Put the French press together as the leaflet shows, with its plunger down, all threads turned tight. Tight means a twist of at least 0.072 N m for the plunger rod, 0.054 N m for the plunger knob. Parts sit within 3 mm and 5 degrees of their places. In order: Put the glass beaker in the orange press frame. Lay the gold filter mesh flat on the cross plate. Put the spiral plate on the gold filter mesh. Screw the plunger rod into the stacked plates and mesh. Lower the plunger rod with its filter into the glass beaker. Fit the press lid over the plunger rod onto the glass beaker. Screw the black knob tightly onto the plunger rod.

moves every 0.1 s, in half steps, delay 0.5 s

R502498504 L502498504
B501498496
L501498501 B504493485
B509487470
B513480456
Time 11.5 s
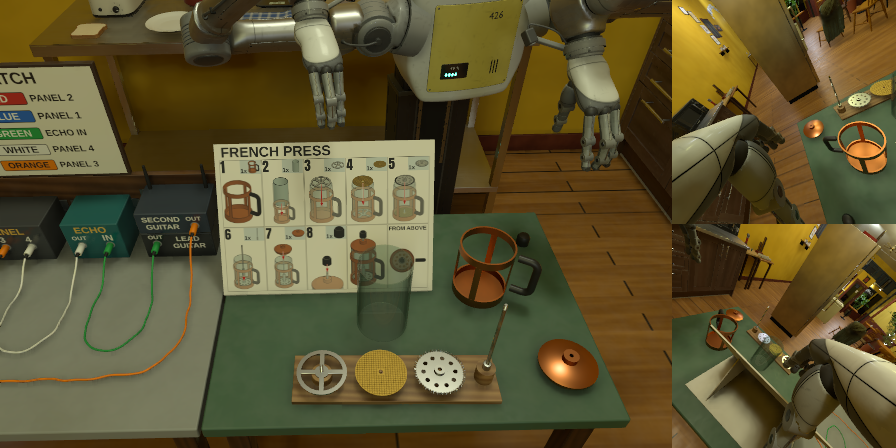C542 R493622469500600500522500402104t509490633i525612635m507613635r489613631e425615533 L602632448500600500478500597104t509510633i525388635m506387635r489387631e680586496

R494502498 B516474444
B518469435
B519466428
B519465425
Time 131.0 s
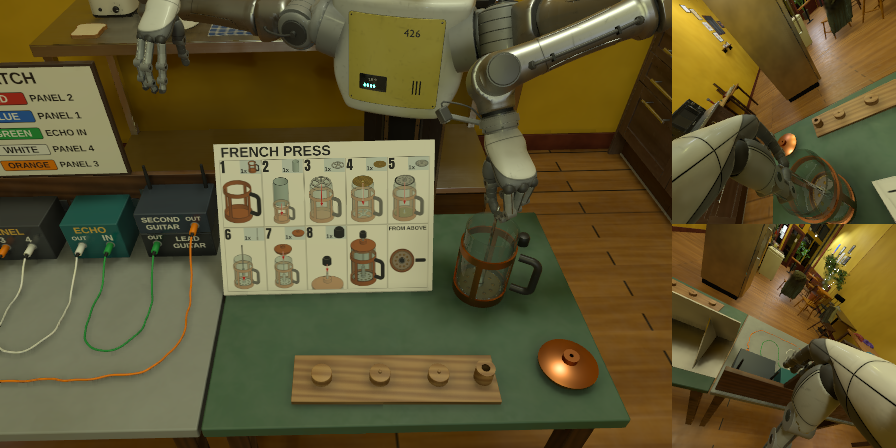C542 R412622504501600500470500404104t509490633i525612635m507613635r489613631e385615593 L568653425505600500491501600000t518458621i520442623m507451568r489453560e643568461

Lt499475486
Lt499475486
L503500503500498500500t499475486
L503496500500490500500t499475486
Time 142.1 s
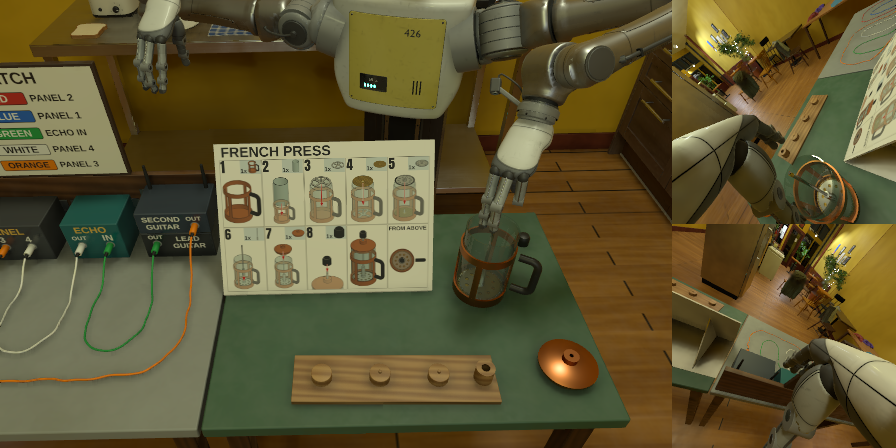C542 R412622504501600500470500404104t509490633i525612635m507613635r489613631e385615593 L568647425503600496553502585104t509510633i526388634m507387636r489456571e659574476

L534514447499432501500i500511500m500511500e457482462
L536518447499432501500t500499498i500510500m500511500
L535520448500432500500t501495499i500511500m500511500
L535522448500432500500t501492500i500510500m500511500
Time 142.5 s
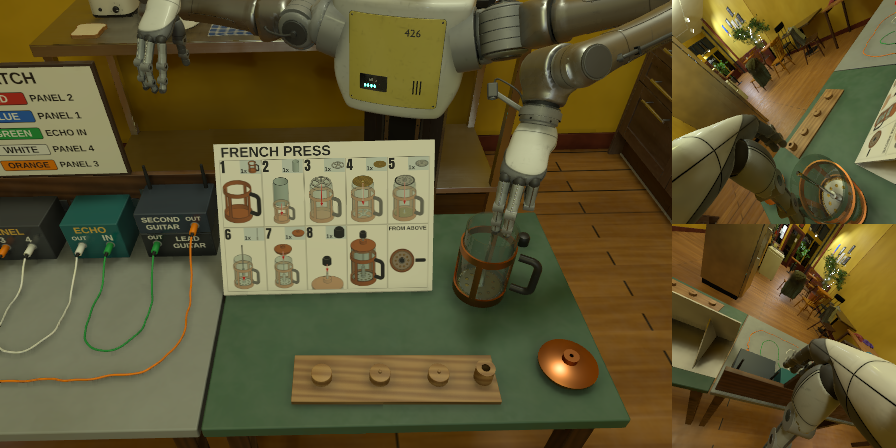C542 R412622504500600500470500404104t509490633i525612635m507613635r489613631e385615593 L572648419504600498531501595085t510500635i525400636m507397636r489456571e657573473

L534524450500432500500t502490500i500505500m500505500
L532526451497432500500t502489500i500503500m500505500e442502451
L531530453497432500500t502489500m500503500e442506451
L530532454497432500500t500499500i500502500m500502500e442514451
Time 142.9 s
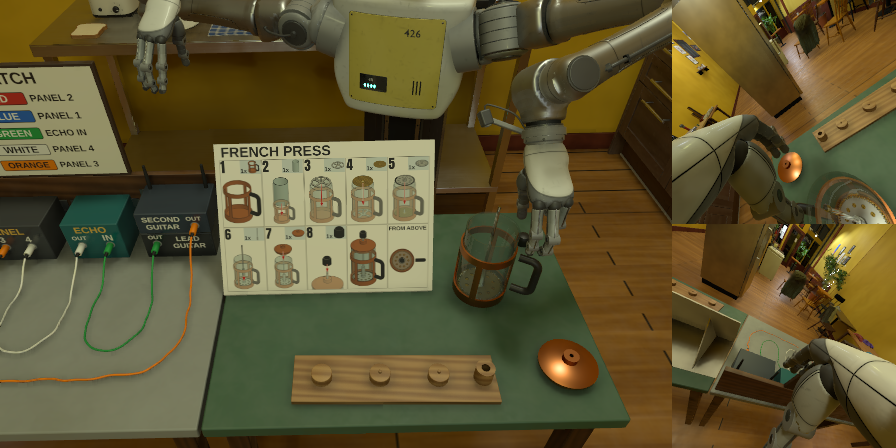C542 R412622504500600500470500404104t509490633i525612635m507613635r489613631e385615593 L579651408503600500482501598068t511496634i525414636m507411636r489456571e649570465

L530536457500432500500t500490499i500507499m500507498r500500499
L529540459500432500500t500499500i500501500m500501500r500500501
L526542462497434500500t500499500
L526544464497434500500t500500501i500496500r500500501
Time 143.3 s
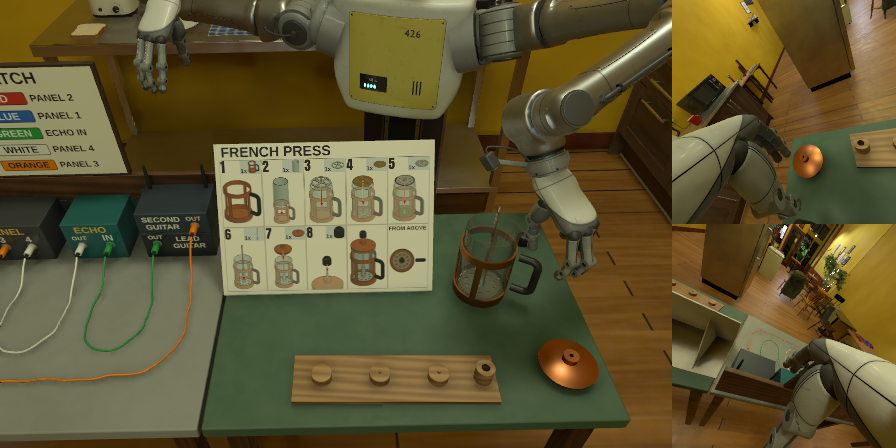C542 R412622504500600500470500404104t509490633i525612635m507613635r489613631e385615593 L585657397502600501438501578048t513484634i525420636m507419636r489456571e638571456

L524544467497436500500
L522544469497442500500t500498500
L520538472497448500500
L517532478499456501500
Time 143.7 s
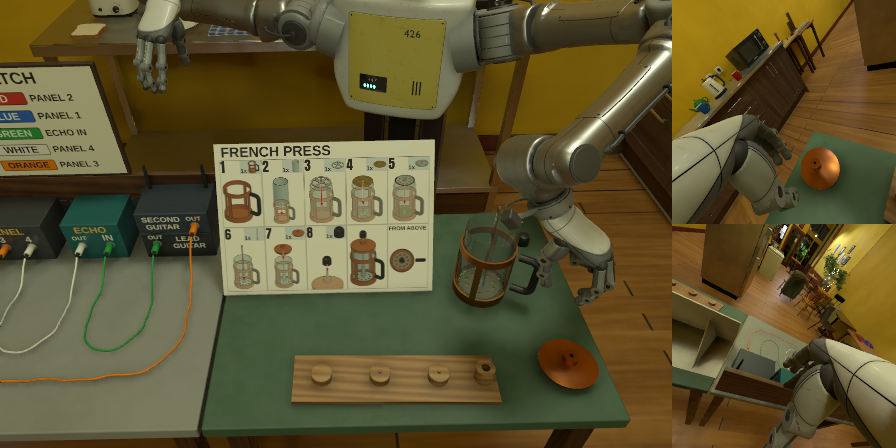C542 R412622504500600500470500404104t509490633i525612635m507613635r489613631e385616593 L591665388501600501408500539042t514480634i525422635m507422635r489456571e628577446

L515524484499464501500
L511518488500474500500
L505508494500486500500
L503504500
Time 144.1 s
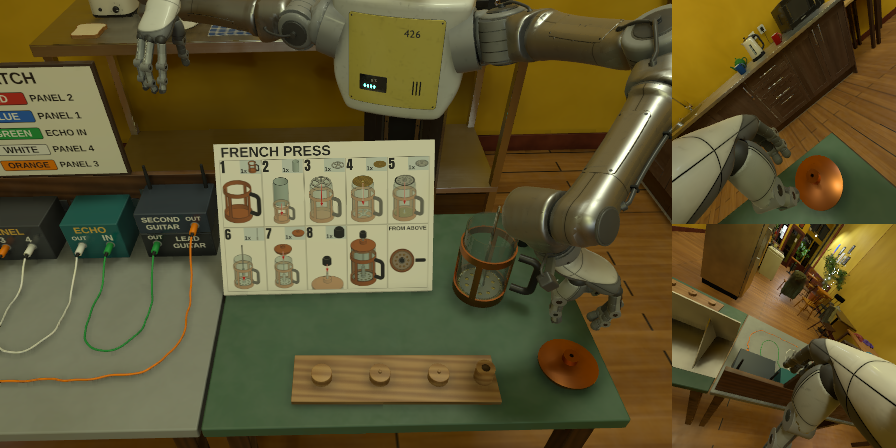C542 R412622504500600500470500404104t509490633i525612635m507613635r489613631e385616593 L595675381500600500400500496042t514478634i525420635m507421635r489456572e620587439

hold
hold
hold
L501518501
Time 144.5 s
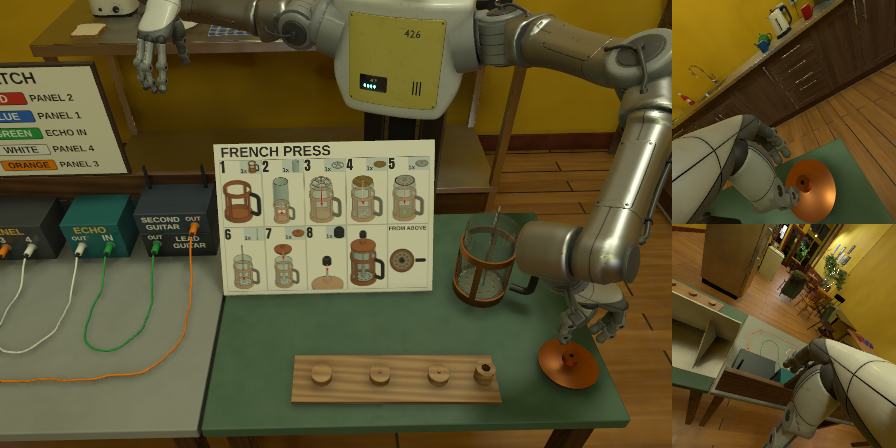C542 R412622504500600500470500404104t509490633i525612635m507613635r489613631e385616593 L597679378500600500403500477042t514478634i525420635m507421635r489456572e617592437

L501538501
L501550501
L501550501
L501542501e485522492
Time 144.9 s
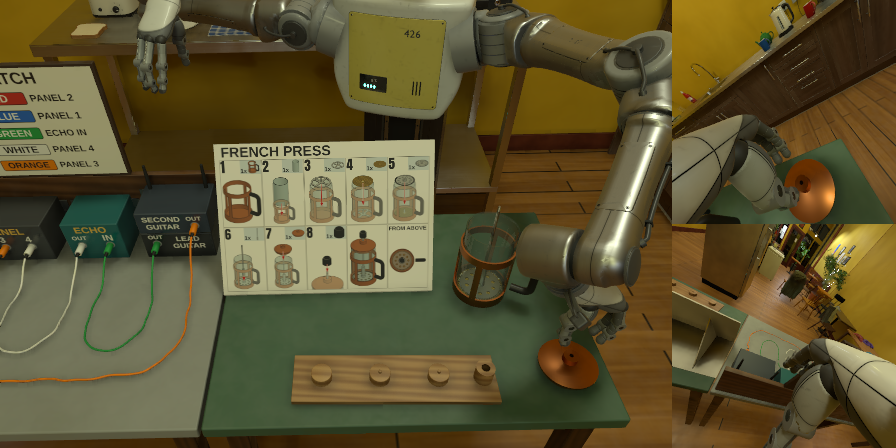C542 R412622504501600500470500404104t509490633i525612635m507613635r489613631e385616593 L597679378500600500403500476042t514478634i525420635m507421635r489456572e616593436

L501530501
L500514503
hold
L503500503
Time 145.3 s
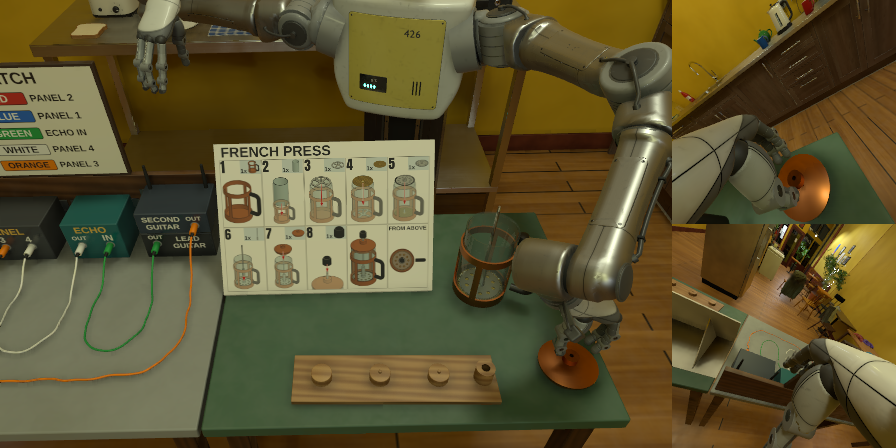C542 R412622504501600500470500404104t509490633i525612635m507613635r489613631e385616593 L597687378500600500403500476042t514478634i525420635m507421635r489456572e615597435

Lt500498500i500501500m500502500
Lt501495500i500505500m500506500
L501498501t501491500i500508500m500509500
Lt502490500i500510500m500511500
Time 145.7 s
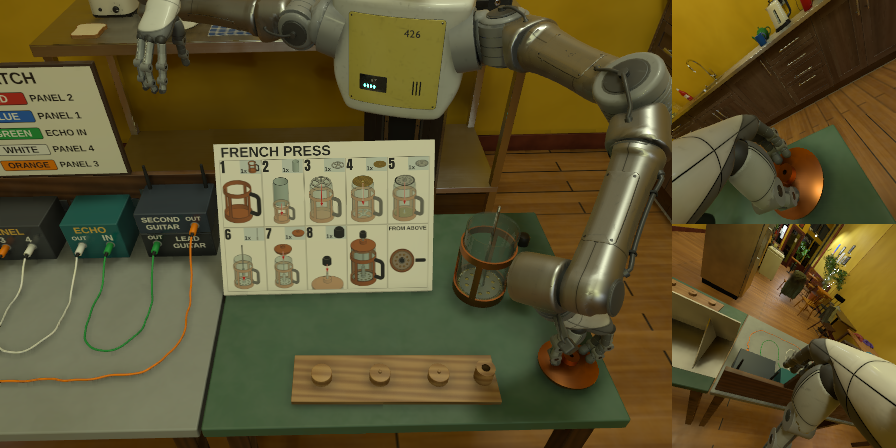C542 R412622504501600500470500404104t509490633i525612635m507613635r489613631e385616593 L597693378500600500403500476042t514478634i525420635m507421635r489456572e613600434

Lt502490500i500511500m500506500
Lt501496500i500504500m500506500
Lt500502500i500504500
Lt501491497i499503499m500506498r500500499
Lt502479493i499508497m500509495r500500497
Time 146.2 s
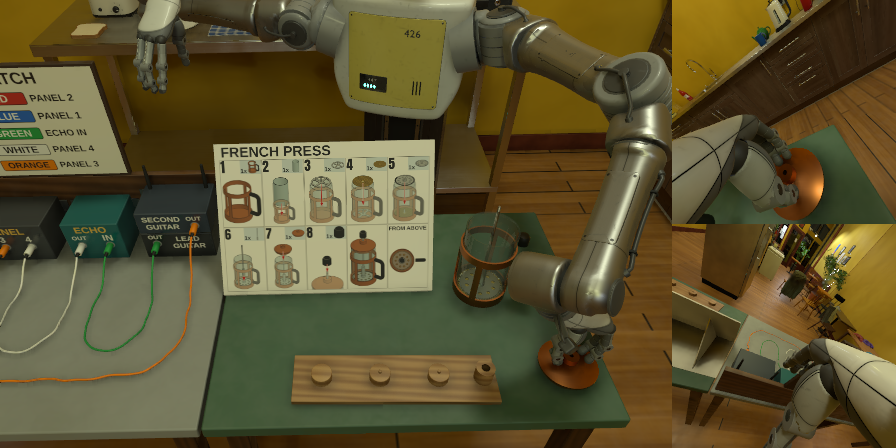C542 R412622504501600500470500404104t509490633i525612635m507613635r489613631e385616593 L597693378500600500403500476029t515472634i525426635m507427636r489456572e614600434

Lt503470489i498511496m499512494
Lt503472490r500500497
Lt502477492i499508497m499512496r500500497
Lt501482495i499506498m500509497r500500497
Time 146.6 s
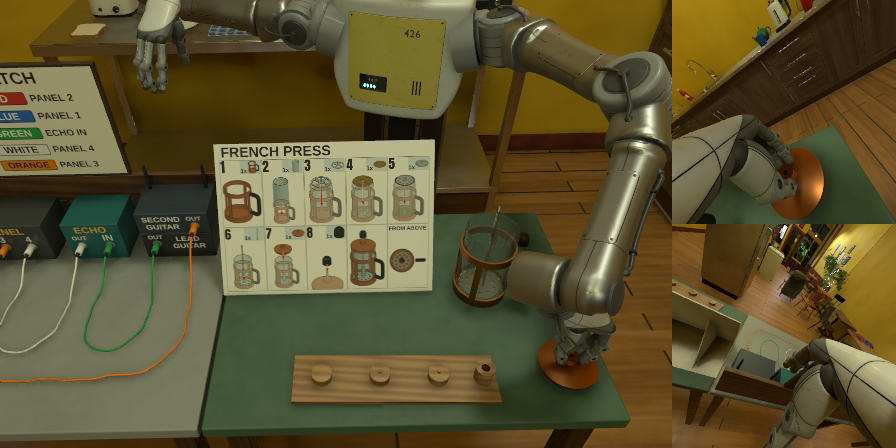C542 R412622504501600500470500404104t509490633i525612635m507613635r489613631e385616593 L597693378500600500403500476020t515469635i525433635m507432636r489456572e614600434

Lt501482495r500500497
Lt501482494r500499497
L501496501t501483495r500499497
L503474503t501484495i499505498m500508497r500499497
